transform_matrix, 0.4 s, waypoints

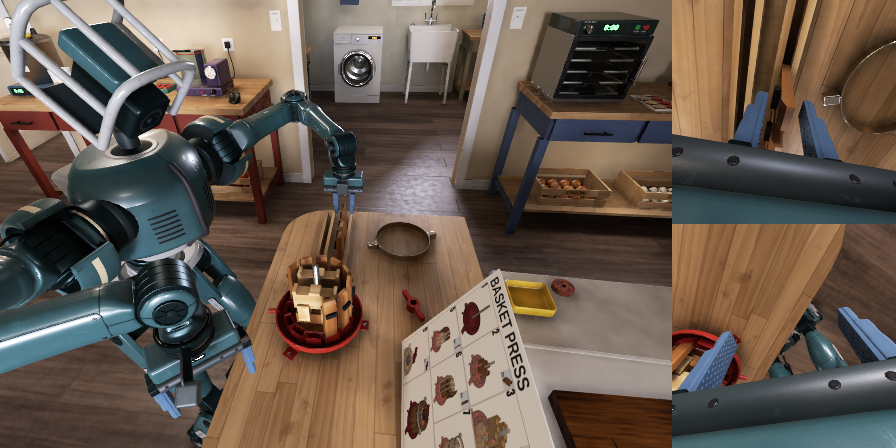R 385 -272 1003, 1 1 -100, -57 -82 -1, 106. L 358 348 916, 0 0 -100, 96 26 0, 34. Base. Camera 665 -440 1504, -31 73 -61, 93 38 -2
right matrix: 0.824 -0.566 0.011 0.385 -0.566 -0.824 0.008 -0.272 0.005 -0.013 -1.000 1.003; gripper: 0.106
left matrix: -0.264 0.965 0.004 0.358 0.965 0.264 0.002 0.348 0.001 0.005 -1.000 0.916; gripper: 0.034
base: 0.000 0.000 0.000

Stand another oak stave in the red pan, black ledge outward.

left matrix: -0.264 0.965 0.005 0.358 0.965 0.264 0.003 0.348 0.001 0.005 -1.000 0.916; gripper: 0.000
